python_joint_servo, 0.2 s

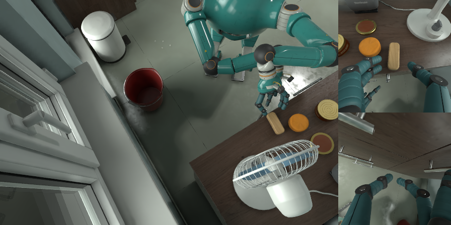R joints 122 1 -62 90 40 -104 124, 459 256 643, 50 22 -83, 82 -44 38, 53, tips 0 -12 145, 12 103 129, -12 12 147. L joints 155 64 -74 97 -107 115 1, 637 203 904, 54 39 -74, 59 -81 0, 56, tips 0 37 145, 12 -36 146, -12 -36 146. Torso joints 133. Camera 1042 -17 1913, -28 -17 -94, -24 96 -10
right.servo_j([2.131, 0.015, -1.083, 1.574, 0.697, -1.809, 2.168])
right.gripper.move(0.053)
right.move_thumb(0.000, -0.012, 0.145)
right.move_index(0.012, 0.103, 0.129)
right.move_middle(-0.012, 0.012, 0.147)
left.servo_j([2.705, 1.110, -1.288, 1.694, -1.873, 2.012, 0.020])
left.gripper.move(0.056)
left.move_thumb(0.000, 0.037, 0.145)
left.move_index(0.012, -0.036, 0.146)
left.move_middle(-0.012, -0.036, 0.146)
torso.move(0.133)

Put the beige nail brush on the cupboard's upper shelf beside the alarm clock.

right.servo_j([2.130, 0.021, -1.082, 1.553, 0.694, -1.790, 2.148])
right.move_thumb(0.000, -0.012, 0.146)
right.move_index(0.012, 0.105, 0.127)
right.move_middle(-0.012, 0.011, 0.147)
left.servo_j([2.685, 1.119, -1.293, 1.699, -1.886, 1.994, 0.019])
left.gripper.move(0.057)
left.move_index(0.012, -0.036, 0.147)
left.move_middle(-0.012, -0.036, 0.147)
